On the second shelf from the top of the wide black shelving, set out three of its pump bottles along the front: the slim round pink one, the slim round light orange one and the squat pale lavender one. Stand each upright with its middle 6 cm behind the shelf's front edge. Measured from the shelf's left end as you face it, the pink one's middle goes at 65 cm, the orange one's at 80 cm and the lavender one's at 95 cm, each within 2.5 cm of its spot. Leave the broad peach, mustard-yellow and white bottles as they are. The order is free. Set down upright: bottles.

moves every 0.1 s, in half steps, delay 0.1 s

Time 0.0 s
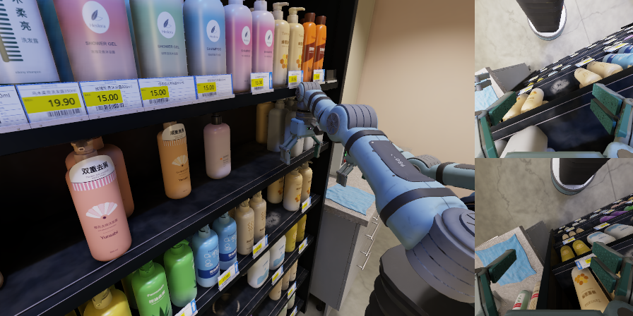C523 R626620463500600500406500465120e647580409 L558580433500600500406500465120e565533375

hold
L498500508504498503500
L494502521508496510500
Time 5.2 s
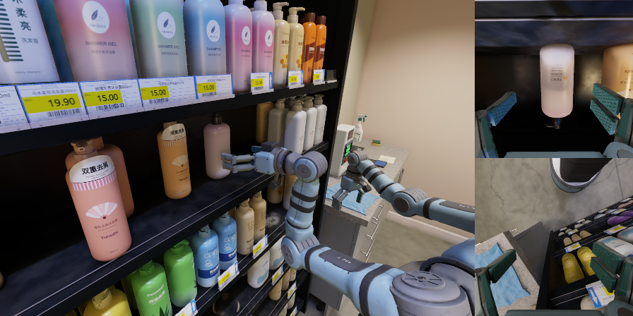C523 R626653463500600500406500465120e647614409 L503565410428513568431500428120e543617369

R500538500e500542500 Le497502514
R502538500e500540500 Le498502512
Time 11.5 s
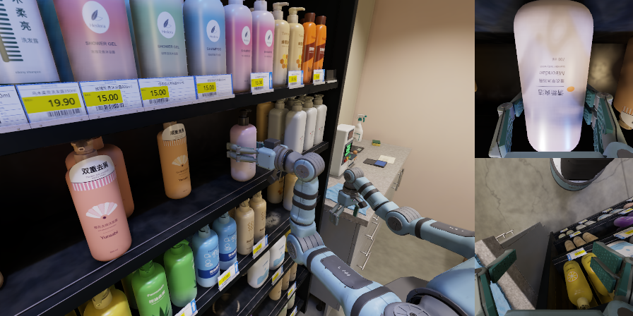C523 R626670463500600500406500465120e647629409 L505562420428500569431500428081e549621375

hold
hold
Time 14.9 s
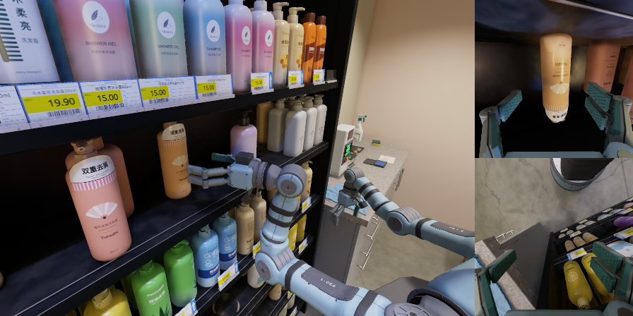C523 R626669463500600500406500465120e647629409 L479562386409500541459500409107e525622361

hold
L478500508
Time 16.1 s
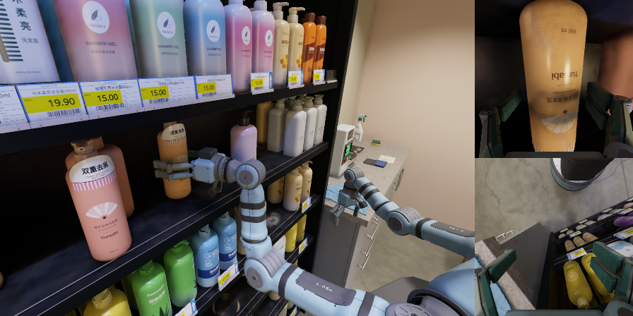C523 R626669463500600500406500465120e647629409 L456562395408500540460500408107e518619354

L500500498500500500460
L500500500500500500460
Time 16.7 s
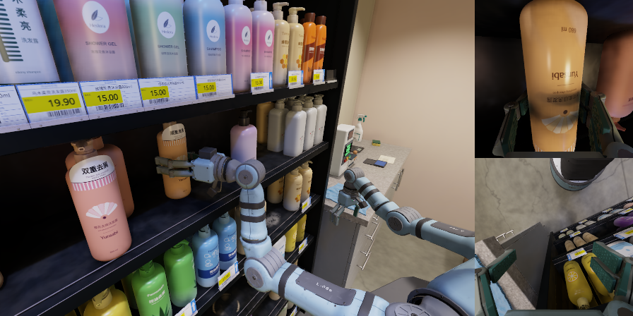C523 R626669463500600500406500465120e647629409 L456562395408500540460500408070e518619354

L500498498500500500490
L500484498500500500490
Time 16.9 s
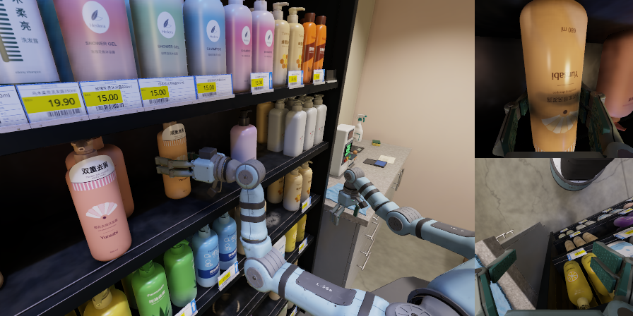C523 R626669463500600500406500465120e647629409 L456562395408500540460500408069e518619354

L500472498
L504472499
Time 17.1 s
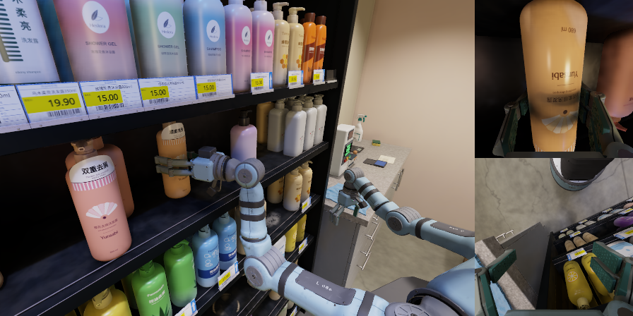C523 R626669463500600500406500465120e647629409 L456561395408501540460500408069e518618354

L507482497
L507488497
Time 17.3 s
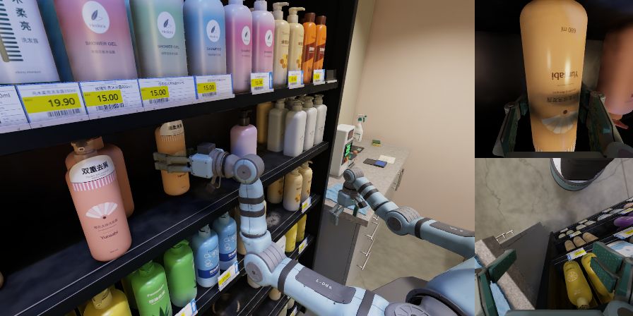C523 R626669463500600500406500465120e647629409 L456559395408501540460500408069e518615355

hold
hold
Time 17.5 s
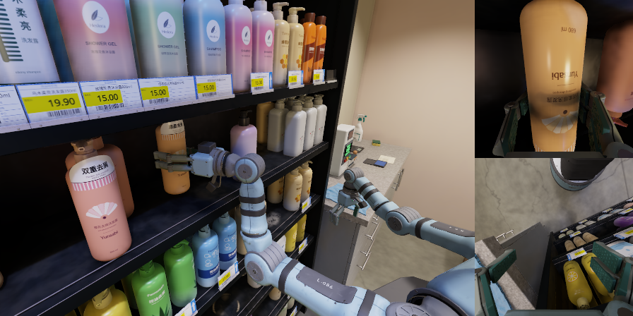C523 R626669463500600500406500465120e647629409 L456558395408500540460500408069e518615355

hold
L505494497
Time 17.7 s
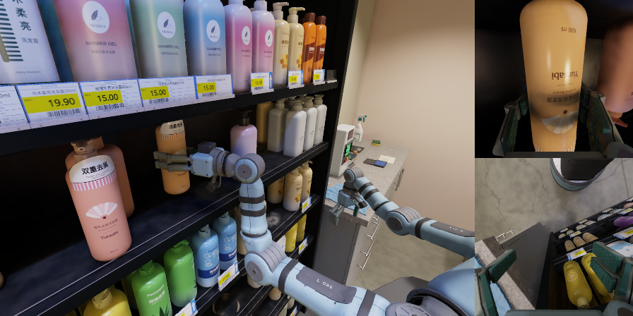C523 R626669463500600500406500465120e647629409 L456558395408500540460500408069e518615355

L507494497
hold
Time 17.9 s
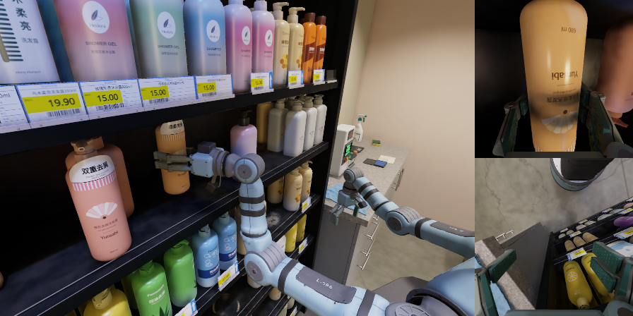C523 R626669463500600500406500465120e647629409 L456558395408500540460500408069e518615355

hold
hold
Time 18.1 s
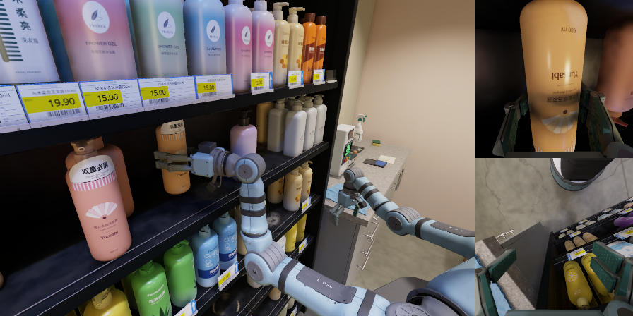C523 R626669463500600500406500465120e647629409 L456558395408500540460500408069e518615356

L513494497
L524494495
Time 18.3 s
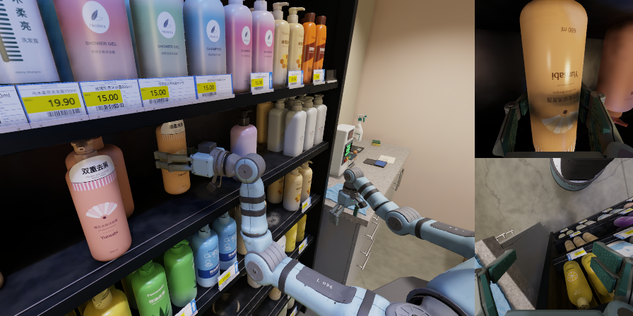C523 R626669463500600500406500465120e647629409 L456558395408500540460500408069e518615356

L540494492
L557494489
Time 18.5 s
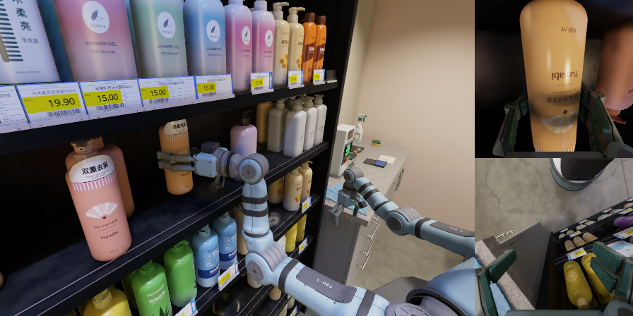C523 R626669463500600500406500465120e647629409 L459558395408500540460500408069e519615356

L570494488
L572494488
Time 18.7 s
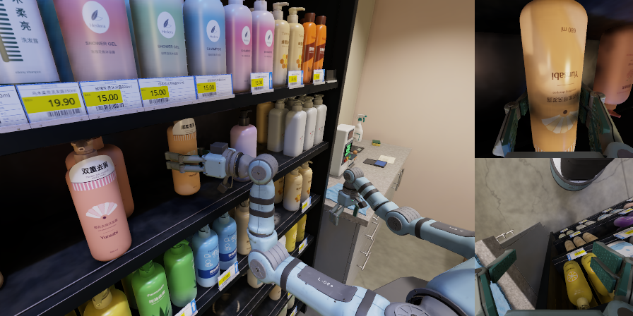C523 R626669463500600500406500465120e647629409 L465558393408500540460500408069e521617358

L561496490
L549500492
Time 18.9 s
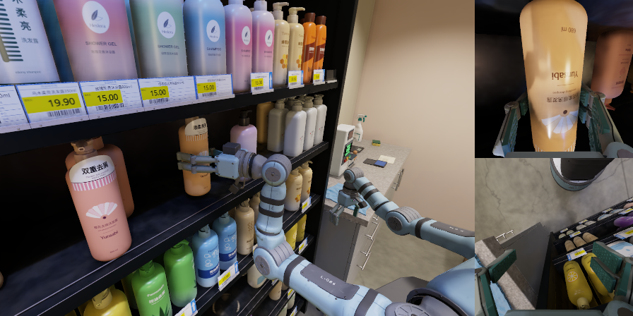C523 R626669463500600500406500465120e647629409 L474558392408500540460500408069e526618362

L534504493
L522508494
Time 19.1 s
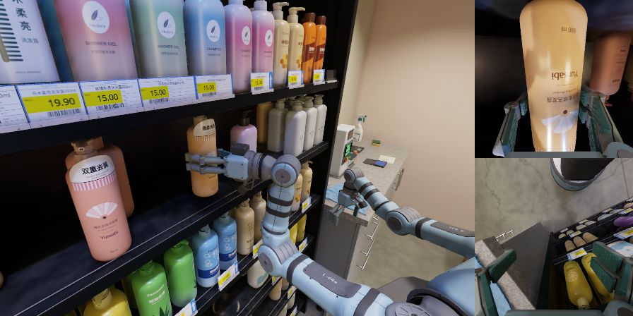C523 R626669463500600500406500465120e647629409 L477559391409500540460500409069e527618363

L511512496
L504512499
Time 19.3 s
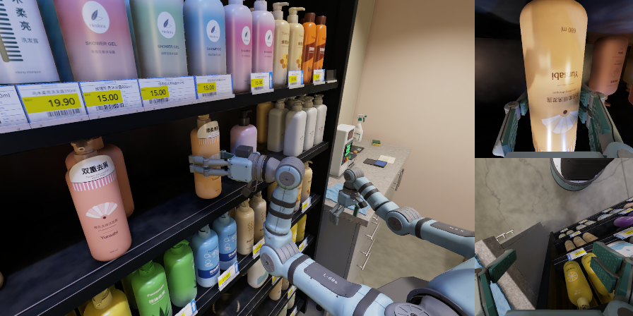C523 R626669463500600500406500465120e647629409 L479560391408500540460500408069e529619364

L502508500
L502500498
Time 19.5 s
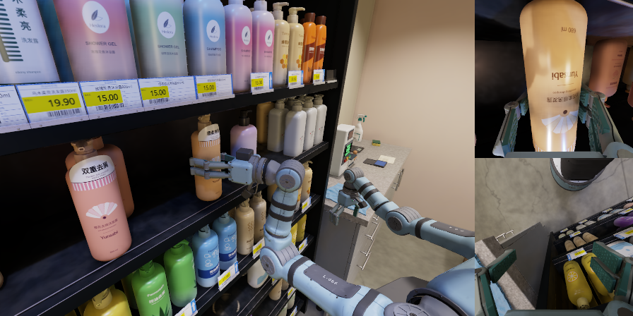C523 R626669463500600500406500465120e647629409 L479562391408500540460500408069e529621364

hold
hold
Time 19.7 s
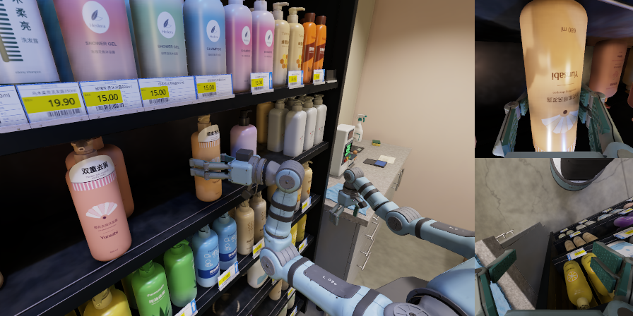C523 R626669463500600500406500465120e647629409 L479562391408500540460500408069e529622364

L502498498500500500537
hold
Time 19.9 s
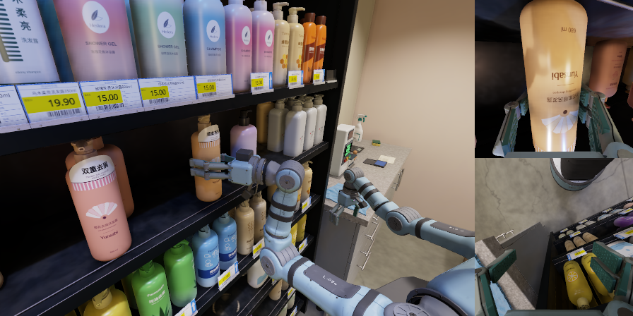C523 R626669463500600500406500465120e647629409 L479562391408500540460500408069e529622364

hold
hold
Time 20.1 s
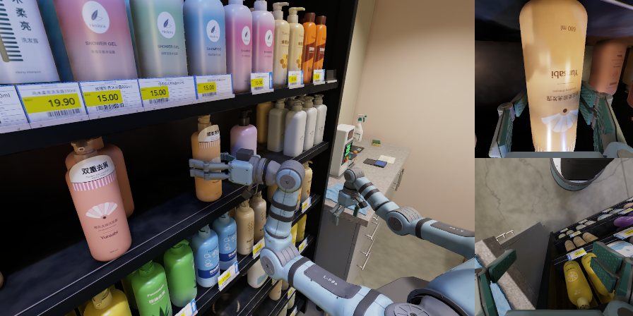C523 R626669463500600500406500465120e647629409 L479562391408500540460500408099e529621364

hold
hold
